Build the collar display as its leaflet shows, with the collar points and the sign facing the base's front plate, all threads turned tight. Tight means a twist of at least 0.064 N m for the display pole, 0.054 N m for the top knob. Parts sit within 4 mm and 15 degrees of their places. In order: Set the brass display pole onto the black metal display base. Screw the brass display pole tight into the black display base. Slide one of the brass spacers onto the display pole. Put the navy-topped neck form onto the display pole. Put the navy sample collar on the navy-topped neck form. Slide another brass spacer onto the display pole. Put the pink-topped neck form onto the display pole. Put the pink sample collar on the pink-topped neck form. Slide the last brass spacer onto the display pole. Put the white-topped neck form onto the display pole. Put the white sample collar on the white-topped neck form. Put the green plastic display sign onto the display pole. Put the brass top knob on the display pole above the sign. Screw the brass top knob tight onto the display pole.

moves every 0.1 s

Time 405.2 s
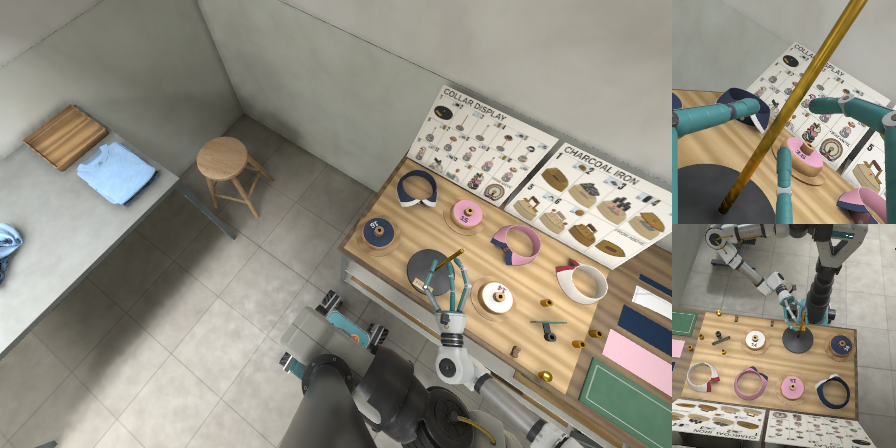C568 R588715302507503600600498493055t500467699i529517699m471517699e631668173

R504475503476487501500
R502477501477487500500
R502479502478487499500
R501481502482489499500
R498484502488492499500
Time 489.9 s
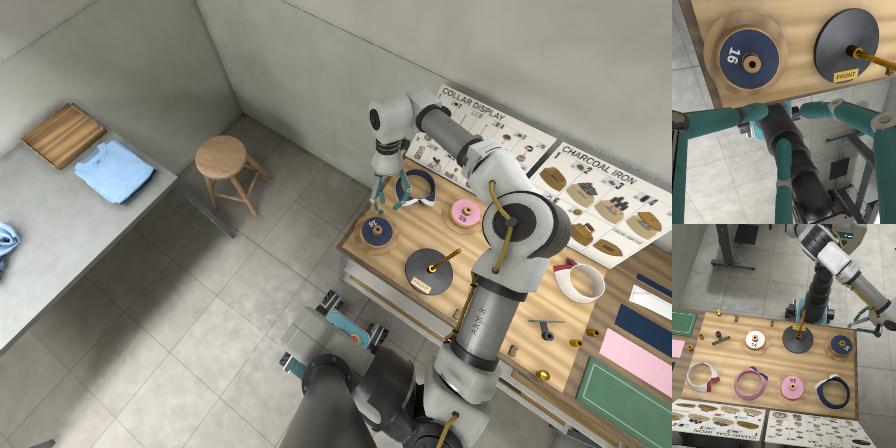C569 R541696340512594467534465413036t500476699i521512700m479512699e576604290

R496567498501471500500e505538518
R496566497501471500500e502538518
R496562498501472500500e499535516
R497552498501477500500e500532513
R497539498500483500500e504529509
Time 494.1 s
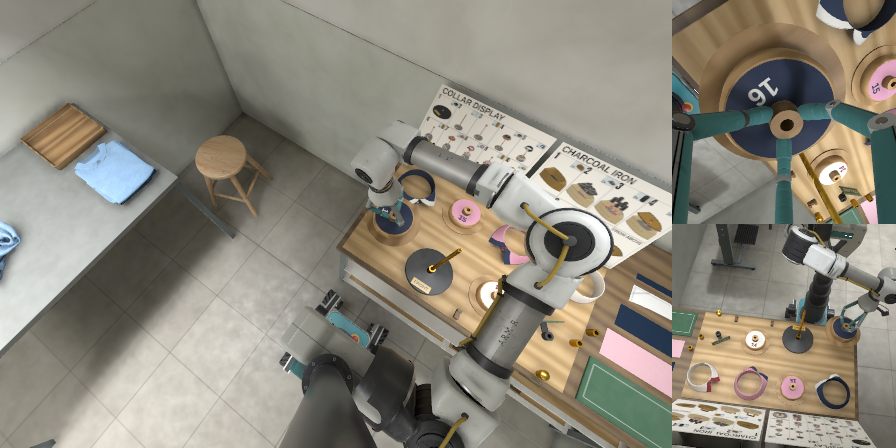C569 R548696334532595500595468498025t500482698i518511699m484509699e592604281

R519439480499467500500
R520439480499467500500
R521440480499466501500
R523443478499466501500
R527452475499465501500e539500448
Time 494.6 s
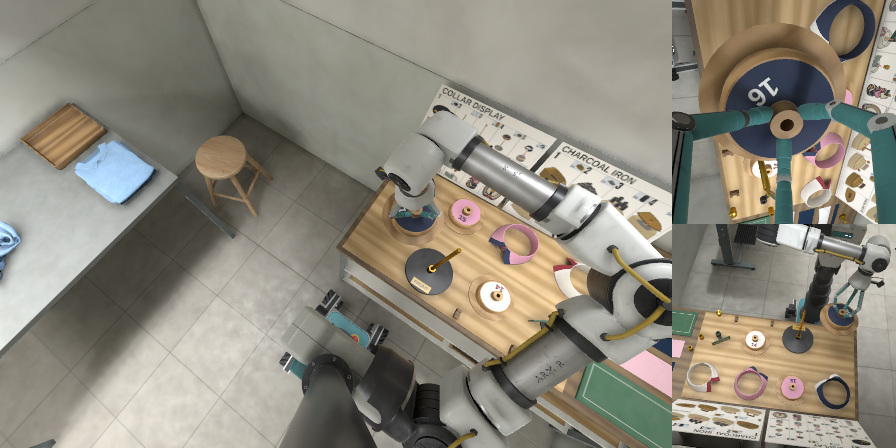C569 R557670327527595515584469545025t500482698i518511699m484509699e607597261

R531462472499465500500i475484489e541507445
R533477471499467500500e541516447
R534489470499469500500e540524449
R533500471499472500500
R533506471499475500500
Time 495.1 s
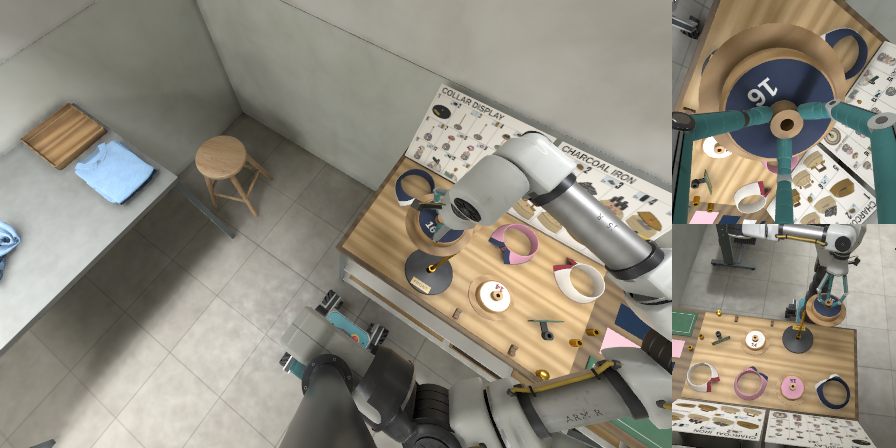C568 R570660315516595525553470579025t500482698i519510699m485509699e624603238

R532509472499476499500
R532510473499477499500
R528510476499480500500
R523508480499484500500e515525460
R513505487499490500500
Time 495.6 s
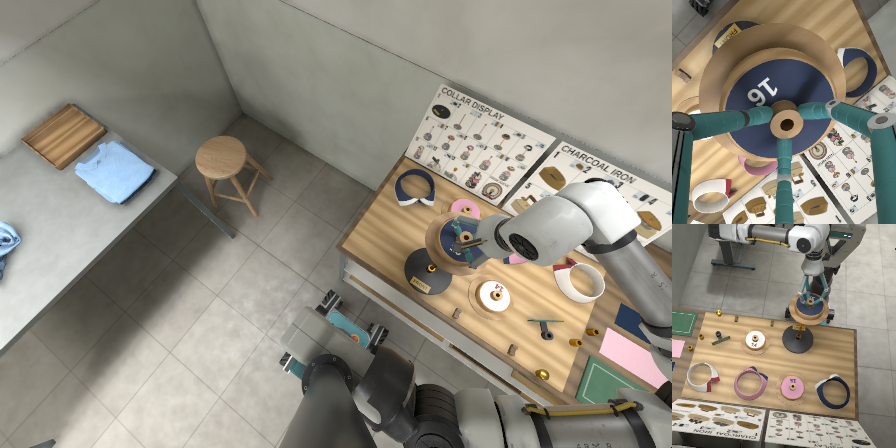C568 R582665305508596528527471592025t500482698i519510699m485509699e634617219

hold
hold
hold
hold
R499503500500499500500
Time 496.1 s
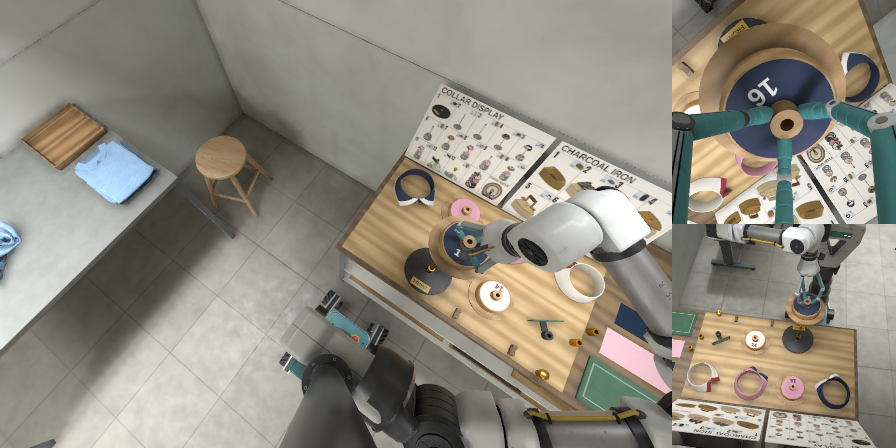C568 R585666303506596528521471594025t500482698i519510699m485509699e634618217

R500508500500497500500
R500513500
R500514500
R499514499
R498514499
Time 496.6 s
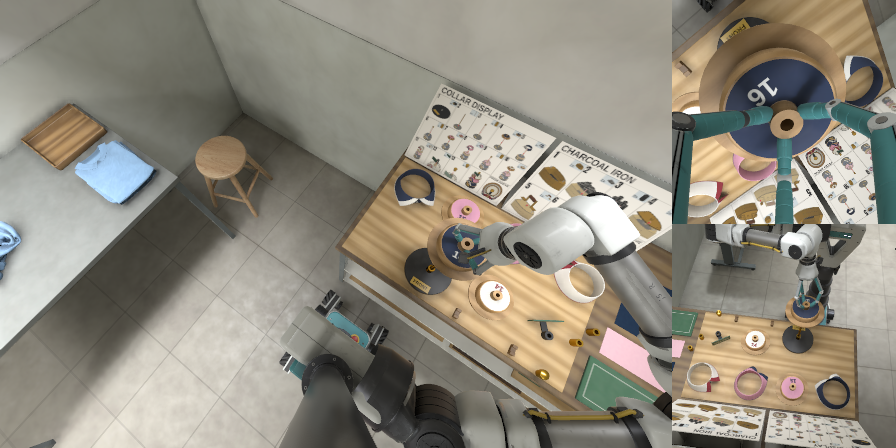C568 R585672303505596528519472594025t500482698i519510699m485509699e636621216

R498518499
R498524500
R498536500e505516494
R498547500e506520494
R498554499e507523493
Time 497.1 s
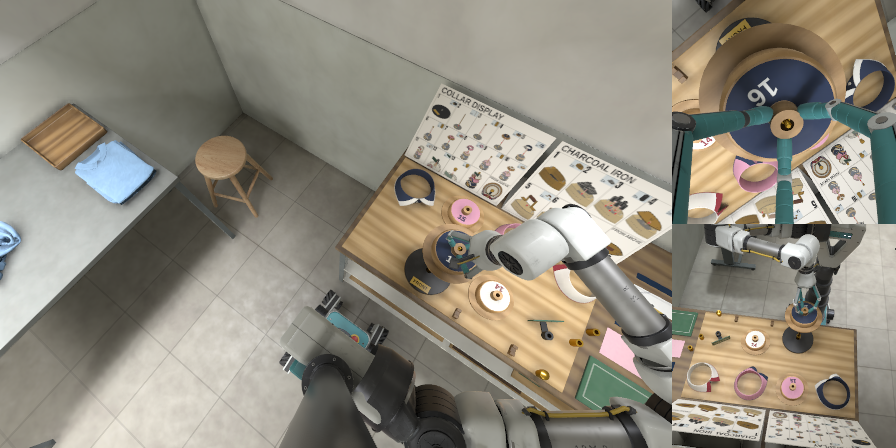C568 R585685303505596528519471594025t500482698i519510699m485510699e637626216

R498558499e507526495
R498559499e506527497
R498559499t501517495i474485490m522487491e506527497
R498559499e504525500
R498557499
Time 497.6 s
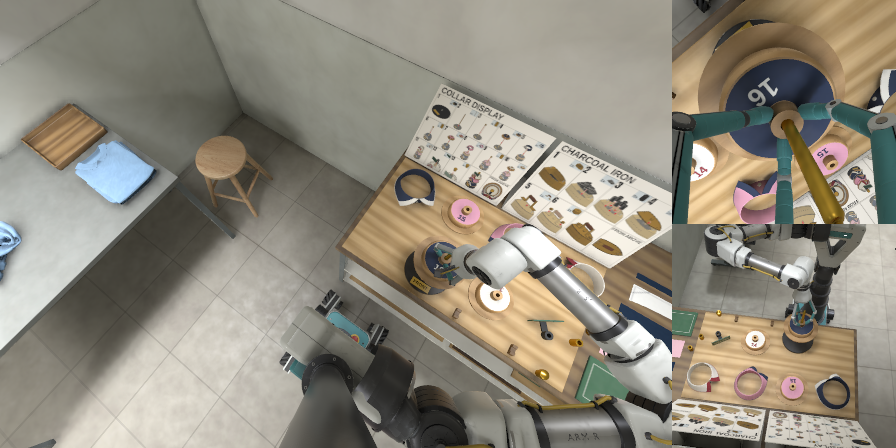C568 R585711303505596528519472594025t500482698i519511700m485509699e639637217

R498552499
R498544499t501516495i473484489m523488491
R498533499
R498522499
R498512499
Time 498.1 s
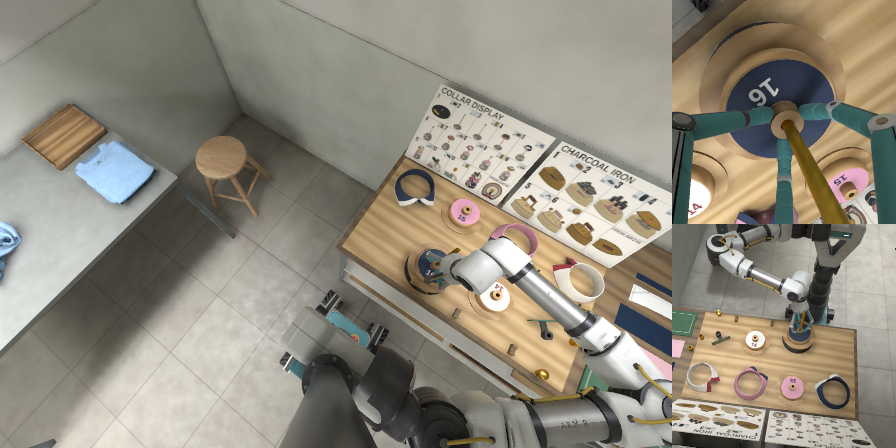C568 R585729303505596528519472594025t500483698i518511700m484510699e640646219

hold
hold
hold
Rt501508497i487491495m512494496
Rt500499500i500500501m500500501
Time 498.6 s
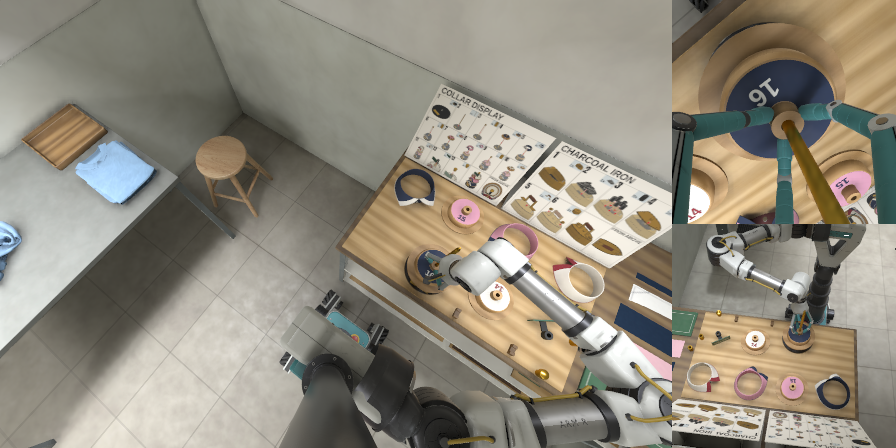C568 R585731303505596528519472594026t500483698i519512700m484510699e640646219

Ri501500500m499500500
Rt500498501i501501500m499500500
Rt500498500i501500499m499500499
Rt500497500i502501500m498501500
Rt500494500i504502499m494503499
Rt500494501i503501500m495502500
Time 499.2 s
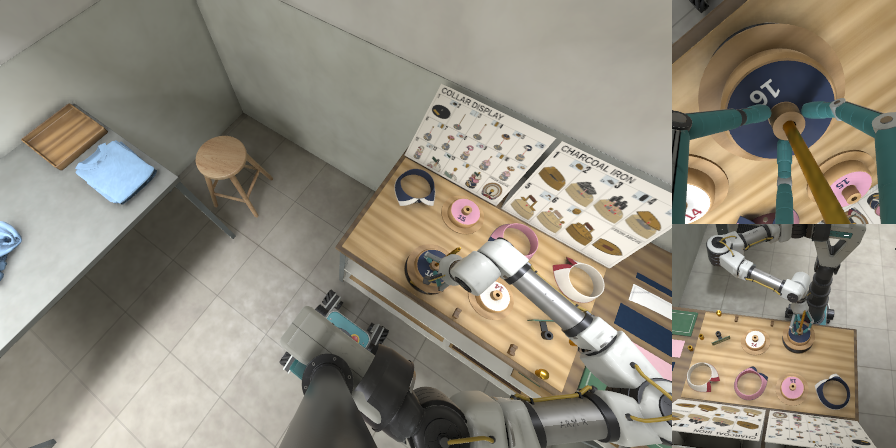C568 R585732303505596528519472594036t500478699i523514700m480512700e640646219

Ri501500500
Rt500497501
hold
Rt500497501
R499493500
R499482500t500496501
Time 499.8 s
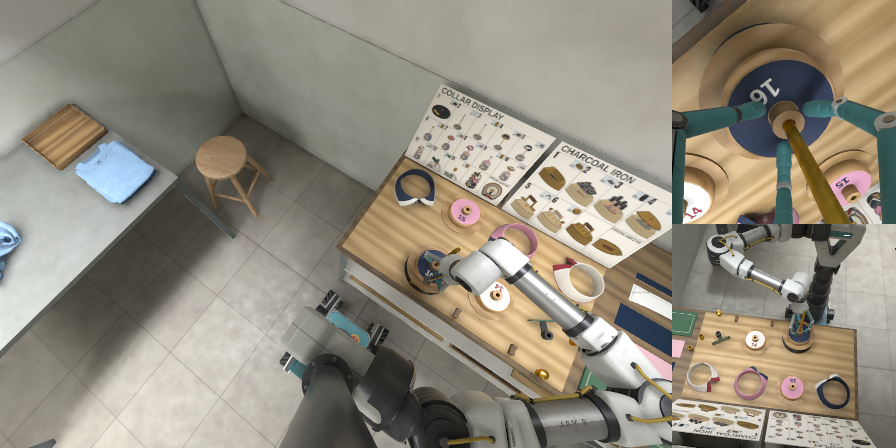C568 R585730303505596528519472594042t500472700i524514700m476514700e640646219

R499465500t500498500
R498450500t500501500
R498440500
R498435500e497472490
R498433500e496471491
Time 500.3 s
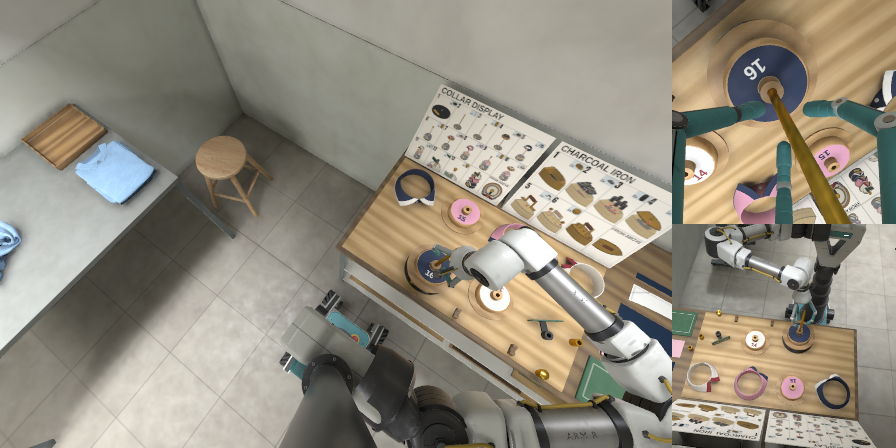C568 R585711303505596528519471594042t500473700i524514700m476514700e640638217

R498433500e495472493
R498433500e495475494
R498433500e494475496
R498433502500501500500e493475500
R498434506499503500500e492473506
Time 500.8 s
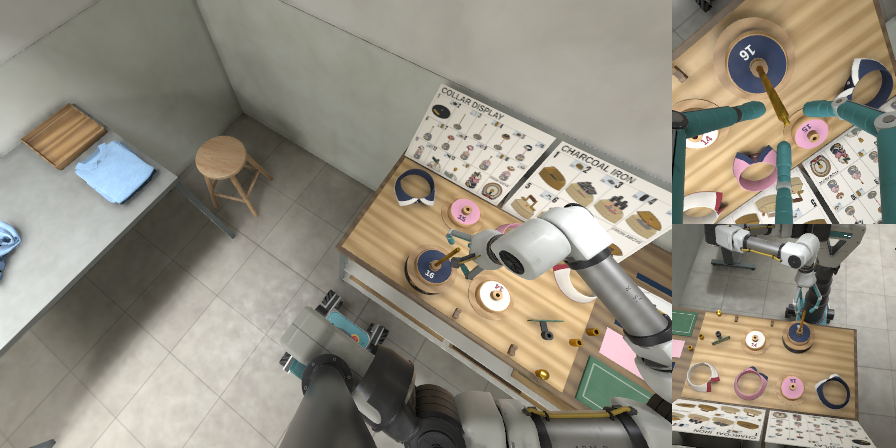C568 R585679304505596528519471594042t500473700i524514700m476514700e637625216

R495449519498508500500
R490473538497515500500
R485496555496521501500
R483508564495523501500
R482514565496524502500e474489566
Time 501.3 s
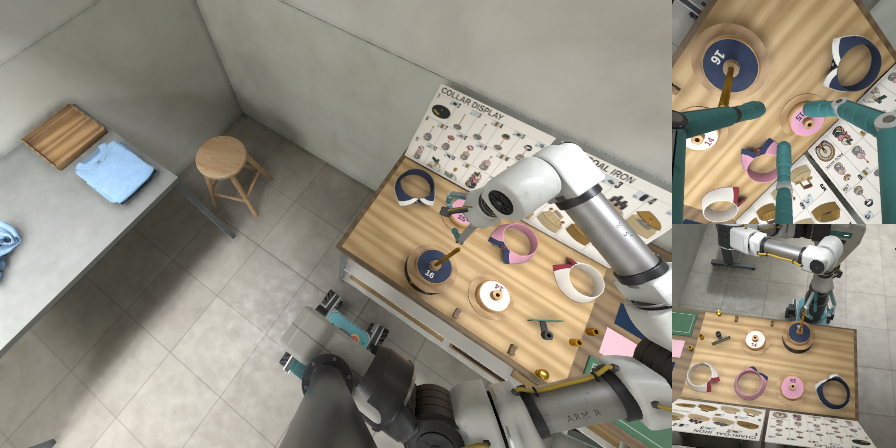C568 R581671322510597520543478588042t500473700i524514700m476514700e630615237

R483518562496524502500
R484522560497524502500
R485528557497524503500
R486534554498524503500
R487540550498524503500
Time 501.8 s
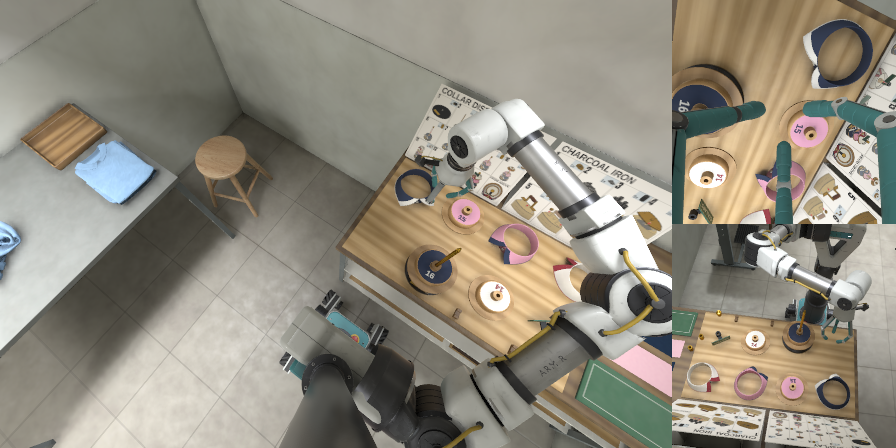C568 R576681344511599511570485570042t500473700i524514700m476514700e618615263

R488543548498523503500
R489546546498523504500
R489546545498523504500
R489547544499523504500
R489546545499522504500
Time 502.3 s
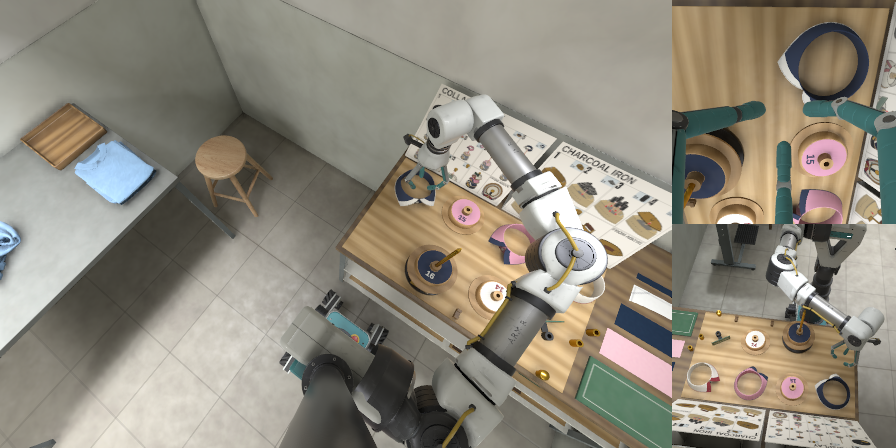C569 R572703366507600502592493538042t500473700i524514700m476514700e606627282

R489547545500522504500
R490546544500522504500
R490545542500522504500
R491540537500520503500
R492532529501516503500
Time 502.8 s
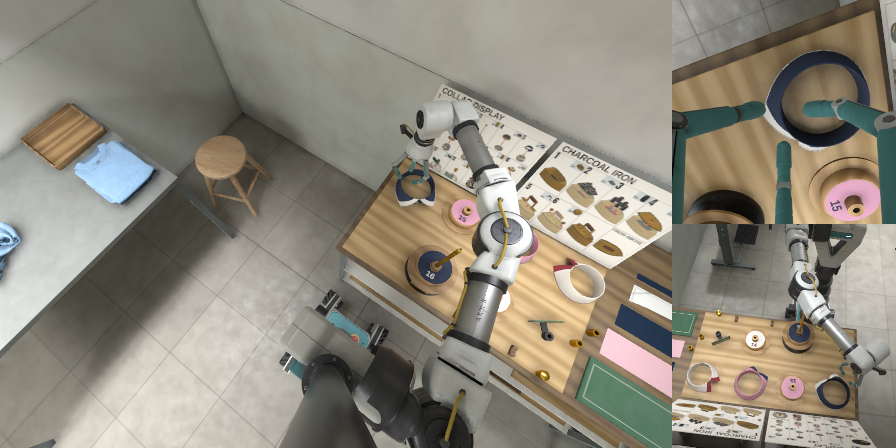C569 R568723384501600499600500507042t500473700i524514700m476514700e589643296

R494521519501510502500
hold
R498502503501502500500
R499499500
hold
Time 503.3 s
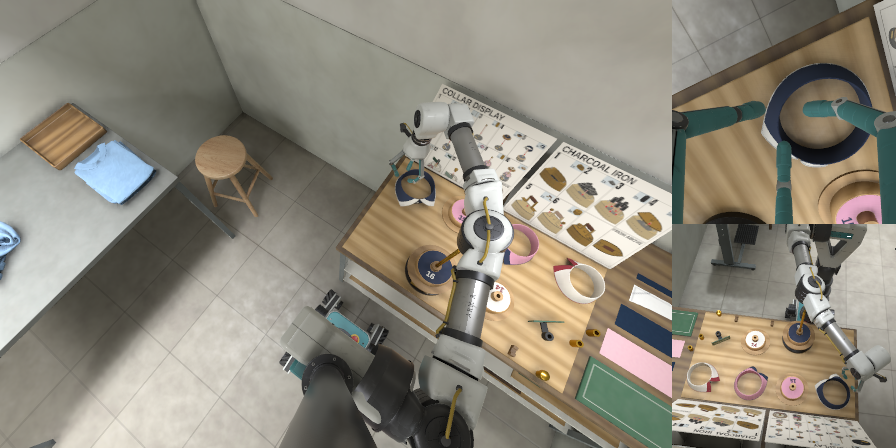C569 R567727388499600500600501500042t500473700i524514700m476514700e583648300

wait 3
R499499499
hold
hold
R499508498t500502499i499499499m501499499
R499519498t500507498i492495498m508496498
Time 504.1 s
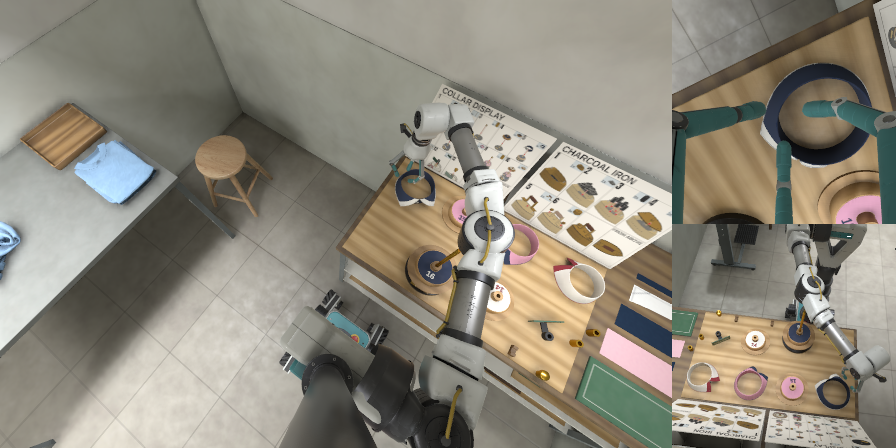C569 R567729388499600500600501500040t500474699i523513699m477513699e584648300

R499530498t500503500i498498500m502499500
R498534498t500503499i496498499m504498499
R498531499t500510498i488493497m512493497
R498526498t500499501i501501501m499500501
R499521499
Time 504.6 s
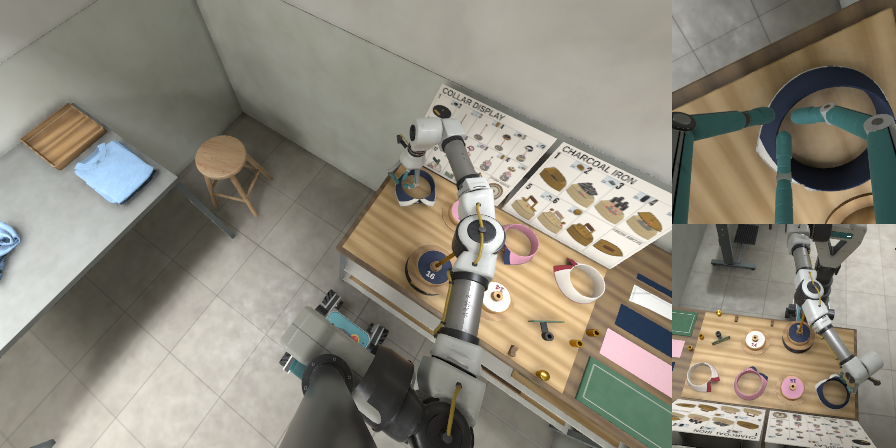C569 R567742387499600500600501500024t500480699i515509698m485509698e583656300

R499518499
R499511499
hold
hold
hold
Rt500504500i497498500m503499500
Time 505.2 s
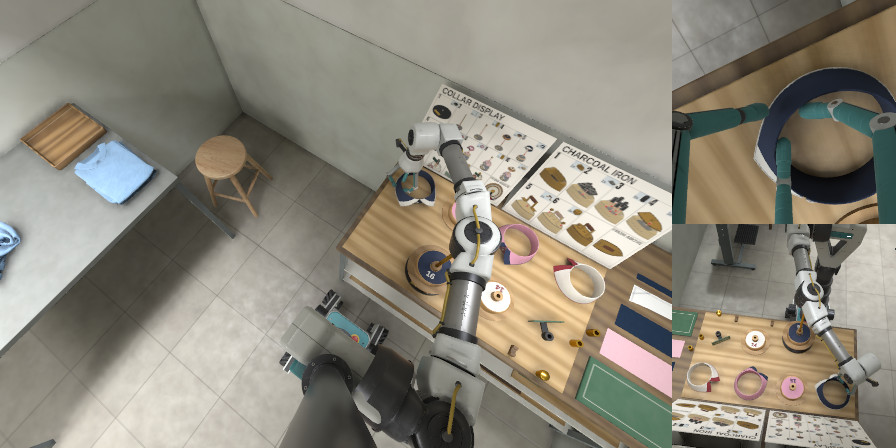C569 R567746387499600500600501500034t500476700i520512700m480511700e582658300

Rt500506500i495497500m505498500
Rt500506500
Rt500506500i495497500m504497500
Rt500506500i495497500m504497500
Rt500506500i495497500m504497500
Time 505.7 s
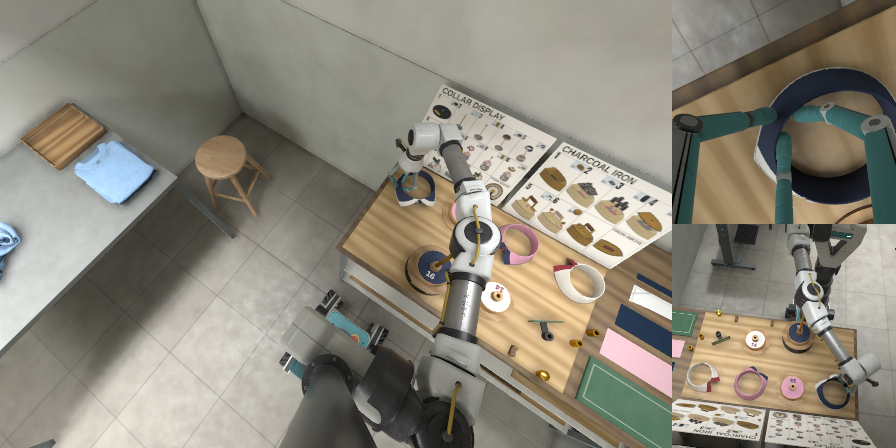C569 R567746387499600500600501500017t500486700i513508700m486508700e582658300

Rt500506500i495497500m505498500
Rt500506500i495497500m505497500
Rt500501500i495497500m505497500
Rt500500499i494496499m505496499
R499500499i494496499m506496499
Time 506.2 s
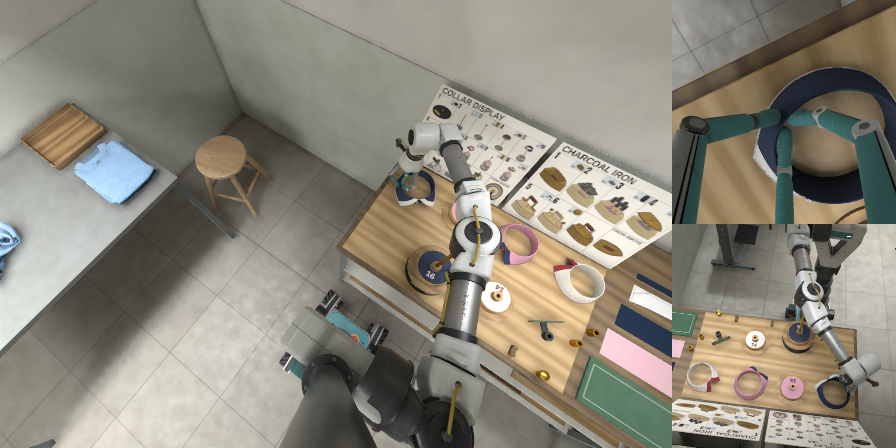C569 R567746387499600500600501500006t500489701i506505700m492505700e583658300

Rm505496499
Rt500503499i498498499m502498499
Rt500509497i492495496m508495496
Rt500514495i485491493m514491493
Rt500516494i482489491m517489491
hold
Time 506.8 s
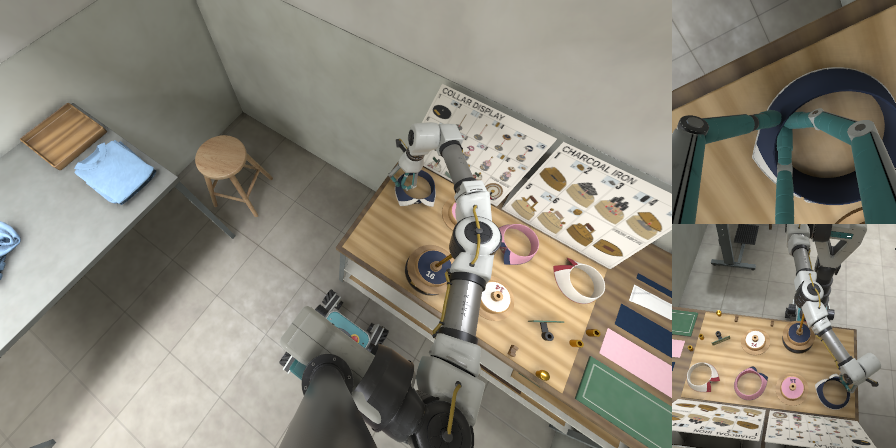C569 R567746387499600500600501500000t500491699i503503699m495504699e583658300

hold
R498497500m516490492
R498486500
R499473499
R499458495500501499500
